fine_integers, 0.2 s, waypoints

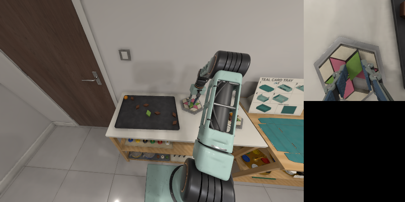R 601 -167 68, 0 -1 -100, -4 100 -1, 34. Base. Camera -1 140 714, 68 4 -73, 6 -100 0
60150,-16739,6783,-702,31395,-132,3427,0,0,0

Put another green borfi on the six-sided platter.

60150,-16739,5783,-1017,31420,-117,3239,4,11,-2
